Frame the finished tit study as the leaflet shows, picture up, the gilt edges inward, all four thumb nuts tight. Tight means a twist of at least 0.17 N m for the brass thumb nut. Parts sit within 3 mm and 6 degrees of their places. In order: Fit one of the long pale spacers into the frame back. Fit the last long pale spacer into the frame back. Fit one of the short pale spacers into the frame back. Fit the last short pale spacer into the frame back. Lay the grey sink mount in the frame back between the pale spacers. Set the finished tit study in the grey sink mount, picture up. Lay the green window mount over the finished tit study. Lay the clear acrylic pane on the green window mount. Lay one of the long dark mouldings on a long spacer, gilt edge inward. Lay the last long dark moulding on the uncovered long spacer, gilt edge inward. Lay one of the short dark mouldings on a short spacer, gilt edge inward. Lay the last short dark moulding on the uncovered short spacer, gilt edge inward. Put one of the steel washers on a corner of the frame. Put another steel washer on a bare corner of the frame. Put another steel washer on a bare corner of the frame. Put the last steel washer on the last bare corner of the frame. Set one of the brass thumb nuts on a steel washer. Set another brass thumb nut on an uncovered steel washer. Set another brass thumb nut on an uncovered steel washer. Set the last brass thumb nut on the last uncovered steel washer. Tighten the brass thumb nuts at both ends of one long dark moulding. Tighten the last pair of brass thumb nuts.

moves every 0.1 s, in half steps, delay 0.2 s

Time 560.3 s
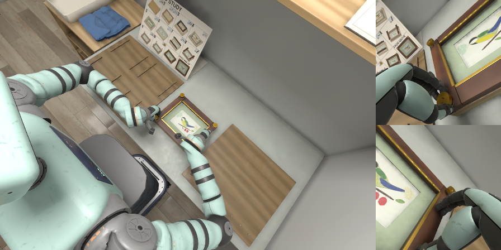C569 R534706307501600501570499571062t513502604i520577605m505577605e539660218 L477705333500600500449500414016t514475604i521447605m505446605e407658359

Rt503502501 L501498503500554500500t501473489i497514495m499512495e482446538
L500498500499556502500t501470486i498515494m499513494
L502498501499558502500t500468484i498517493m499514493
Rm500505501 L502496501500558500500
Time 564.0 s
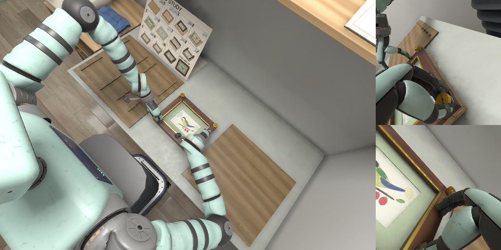C569 R534706307501600500570499571062t514503604i520577605m505577605e539660218 L477705333500600500436500576015t515474604i521447605m505447605e435596363

Lt491469484
Rt501501500
hold
Rt501500500 L503498499500504500500
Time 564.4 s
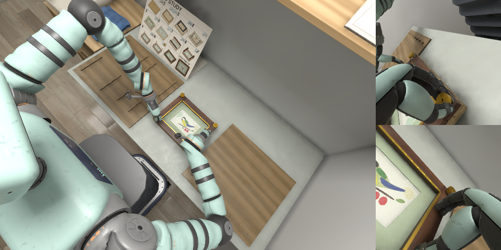C569 R534706307501600500570499571062t514503604i520577605m505577605e539660218 L477705333500600500440500580015t515474604i521447605m505447605e438595360

L503498499500516500500
L504496501500530500500e525500480
Rt501500501m502505501 L504496501500536500500
L504498501500534500500e521502483
L506498499502522501500t490469484i497512495m500516492
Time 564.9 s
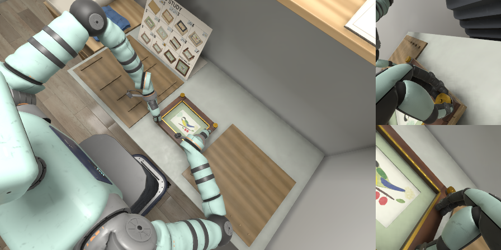C569 R534706307501600500570499571062t514503604i520577605m505577605e539660218 L477705333500600500455500589013t515474604i521450604m504446605e442595358

Rt500499500
L506496499500504500500
hold
hold
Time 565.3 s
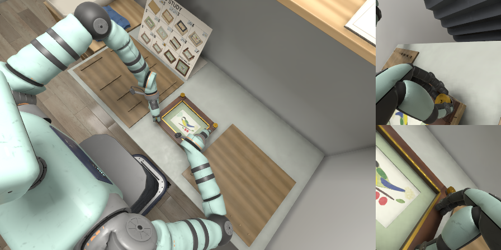C569 R534706307501600500570499571062t514503605i520577605m506577605e539660218 L477705333500600500463500593013t515474604i521450604m503446605e443595356

R499512497t499499500m501504501 L507498500500500500500t494475489i498509497m501513494e495500504
L509498501500498500500t496492497i499503499m501504498e493504507
L509498501501492498500t500501500i500499500m500499500e488504511
L506498502501484498500t499501500i500499500m500498500e483504515
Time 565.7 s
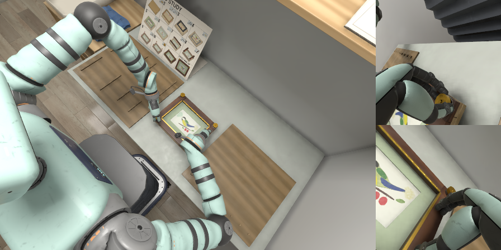C569 R534706307501600500570499571062t514503605i520577605m506577605e539660218 L477705333499600500462500592014t516474604i521449605m504446605e442595357

L504498501500472500500t498501500i500499499m499498500e469506525
L504498501500462500500t497502499i499499499m500497500
Rt498498499 L502498501500458500500t497505499i499497499m500495500
Rm501504501 L500498500500458500500t495500500i499498501m502502501
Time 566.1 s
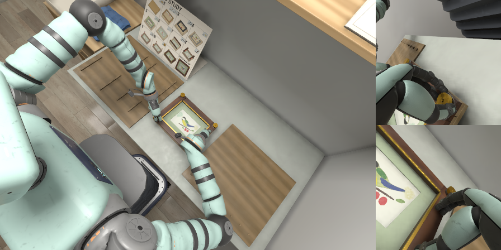C569 R534706307501600501570499571062t514502605i520577605m506577605e539660218 L478705334500600500444500583020t517478604i521446604m503444605e436596362

L500498500500466500500t497501500i499497501
Rt497499500m500504501 L498498499500478500500t498501501i499497501m502507500
Lt500487498i499506499m500505498
L501498498500496500500t502474492i499513497m500509495
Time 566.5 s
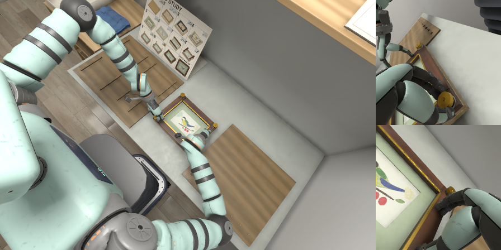C569 R534706307501600501570499571063t513502604i520577605m506577605e539660218 L478705334499600501425499566023t513480604i520442605m505446606e427600368

L501498498t504467485i498518494m499514492
Lt502475490i498512496m500510495
Rt498500500 L501498498498504499500t502473488i498514495m500512495
L502498497498518499500t503470486i498516494m500513494
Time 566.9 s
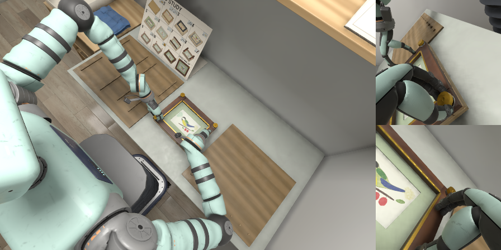C569 R534706307501600500570499571063t513502604i520577605m505577605e539660218 L478705334500600500424499565016t513475604i520445605m505447604e426601369

L501496496500534500500t503469485i497517494m499514494
L501498496500542500500
L501498496500542500500e544488469
L499498497502542501500e535498475
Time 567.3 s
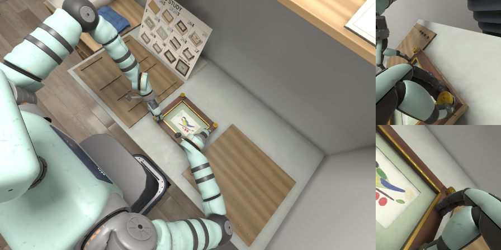C569 R534706307501600501570499571063t513502604i520577605m505577605e539660218 L478705334500600500442500582015t517475604i519445605m504448604e434597364

L499498497502542501500t498469485
Rm501503502 L499498497500542500500e520510487
L499498497500540500500t494470485i499518493m501511494e511514495
L498496499500526500500
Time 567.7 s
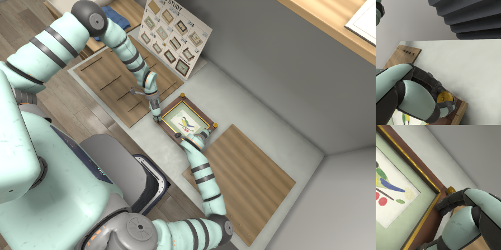C569 R534706307501600501570499571063t513502604i520577605m505577605e539660218 L478705334500600500466500594014t521474604i518445605m503450604e439597360

Lt491470485m501510495
L497498498
hold
Rt498501500m500504501 Lt498478491i499515495m500507497
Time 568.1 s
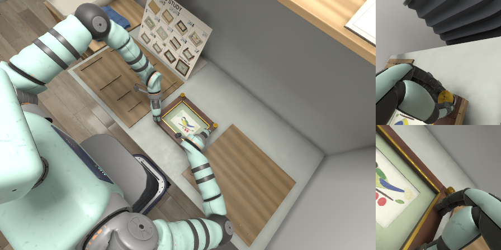C569 R534706307501600501570498571063t513501604i520577605m506576605e539660218 L479705334501600500477500597014t515474604i518444605m504450604e440598359

L497496498t499492498i500505499m500503499
Rm500504501 Lt501500500i500499500m500499500e495502504
Rt498501501 L497496498t500501500i500499500
R499510497 L497494498t500501500i500498500m500498500
R499498497t498502500 L499484497t500501500i500498500m500498500e493490503
R500482500t499500500i500499500m500502501 L502468501t500502499i500497500m500498499e486482507
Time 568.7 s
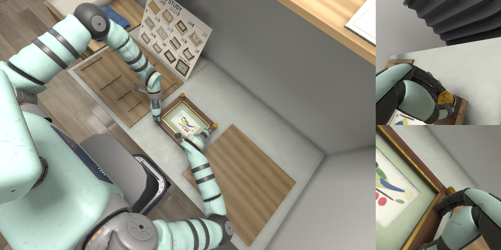C569 R534706307501600501570499571063t513502605i520577605m506577605e539660218 L478705334501600500477500597018t516476604i518442606m504448604e439598360

R501464503t501507500i500495500m500495499 L503456507t499509500i500492500m501491500e480472508
R501452498t502515500i500491500m499489498 L502450516500494500500t498514500i501487500m501485501e472472513
R512438486500496500500t501498499i501500500m500501499 L501458539500470500500t498517501i501484500m501481501
R526424472500492500500t500495499i500503500m500502500 L501468563499446502500t498513500m501486500
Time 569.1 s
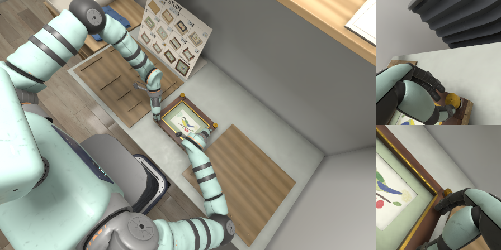C569 R534700307500600500570500571052t512508605i520572605m506573605e541657219 L479696335500600500475500597035t515484604i518434606m504439605e435592362

R539420459500488500500 L504474577499438502500i501496500
R550422449500486500500i500502500 L508476582500436500500
R555422445499486502500 L507478584501434498500
R556422444497486501500 L505476583501436498500m500499500
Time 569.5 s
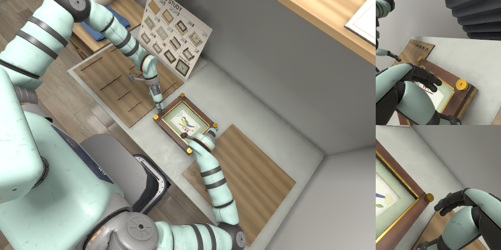C569 R543684299500600500564500577059t512504604i520575605m505576605e547645208 L481691351500600500436500577059t513496604i519424606m505425605e424589367

R556422444498486499500 L500474579500436500500
R552428450500486500500 L493472572500436500500
R530454469 L471466558502436501500
R509482489500498500500 L451460542502436501500
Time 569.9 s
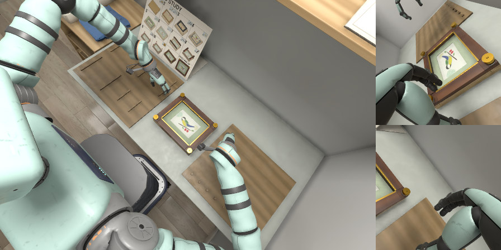C569 R555668287500600500555500583059t512504604i520576605m505575605e549626194 L481685369500600499407500537060t513497604i520424606m505425605e416585369

L437456530501436498500
L429454525501436498500
L427454524500436500500
L428454522499436502500e418474487
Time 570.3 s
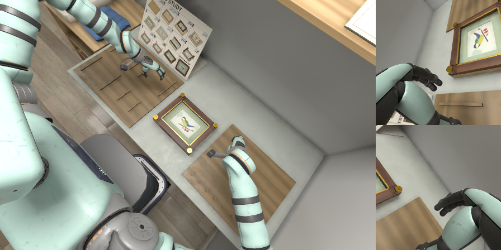C569 R556666286500600500555500584059t512504604i520576605m505575605e549624192 L469676377501600500401501489060t513497604i520424606m505425605e398577369

L429452520501436503500e411490487
L432456520501440503500e411502487
R498496499 L456472512500464500500e446506491
Le489502498
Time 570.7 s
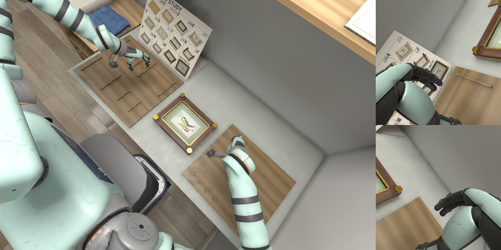C569 R556666286500600500555500584059t512504604i520576605m505575605e549624192 L455668381500600500414500448060t513497604i520425606m505424605e377575366

L500498500501500503500
hold
hold
hold
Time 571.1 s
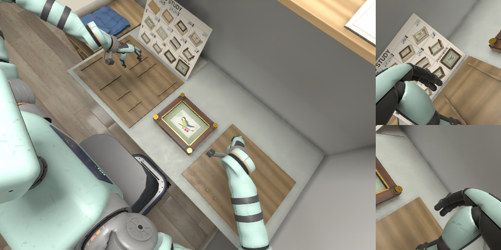C569 R556666286500600500555500584059t512504604i520576605m505575605e549624192 L452666382500600499420499440060t513497604i520424606m505424605e376574366

hold
R498498496 L496496499
R499498494
hold
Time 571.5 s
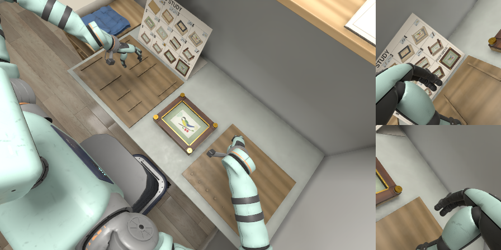C569 R556665286500600500555500584059t512504604i520576605m505575605e549624192 L452666382500600499420499440060t513497604i520424606m505424605e375574366

hold
hold
hold
hold
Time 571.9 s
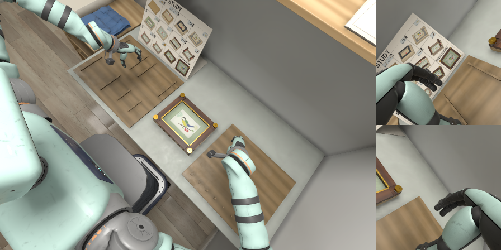C569 R556666286500600500555500584059t512504604i520576605m505575605e549624192 L452665382500600499420499440060t513497604i520424606m505424605e375574366

hold
hold
hold
hold
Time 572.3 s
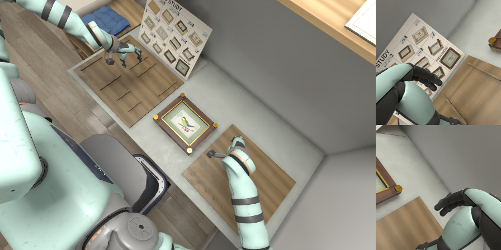C569 R556666286500600500555500584059t512504604i520576605m505575605e549624192 L451665382500600499420499440060t513497604i520424606m505424605e375574366

hold
hold
hold
hold
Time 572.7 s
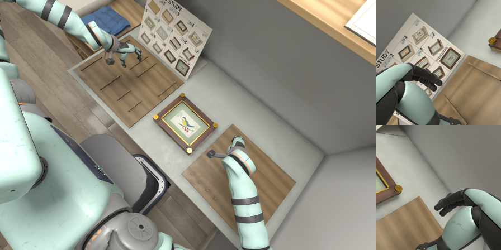C569 R556666286500600500555500584059t512504604i520576605m505575605e549624192 L452665382500600499420499440060t513497604i520424606m505424605e375574366

done
